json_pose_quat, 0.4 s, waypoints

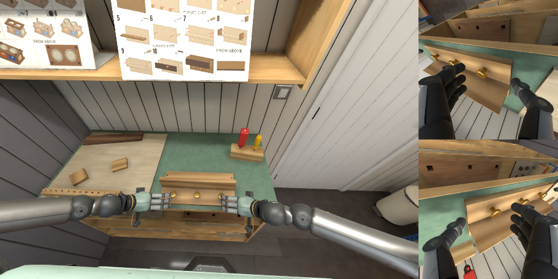R 407 -91 928, 43 50 -75, -24 86 44, 84, tips 0 -52 145, 23 49 146, 0 50 147, -23 50 147. L 408 242 929, 42 -51 -75, 27 86 -43, 84, tips 0 52 145, 23 -50 147, 0 -50 147, -23 -49 146. Base. Head 2 47. Camera 132 4 1643, 68 3 -73, 4 -100 0
{"right": {"position": [0.407, -0.091, 0.928], "rotation": [0.247, -0.062, 0.933, 0.253], "gripper": 0.084, "thumb": [0.000, -0.052, 0.145], "index": [0.023, 0.049, 0.146], "middle": [0.000, 0.050, 0.147], "ring": [-0.023, 0.050, 0.147]}, "left": {"position": [0.408, 0.242, 0.929], "rotation": [0.247, 0.076, 0.933, -0.252], "gripper": 0.084, "thumb": [0.000, 0.052, 0.145], "index": [0.023, -0.050, 0.147], "middle": [0.000, -0.050, 0.147], "ring": [-0.023, -0.049, 0.146]}, "base": [0.000, 0.000, 0.000], "head": [0.040, 0.820]}

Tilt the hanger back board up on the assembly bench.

{"right": {"position": [0.409, -0.088, 0.900], "rotation": [0.250, -0.063, 0.932, 0.253], "gripper": 0.085, "middle": [0.000, 0.049, 0.147]}, "left": {"position": [0.410, 0.239, 0.901], "rotation": [0.247, 0.075, 0.932, -0.256], "thumb": [0.000, 0.053, 0.145], "ring": [-0.023, -0.050, 0.146]}, "head": [0.038, 0.820]}
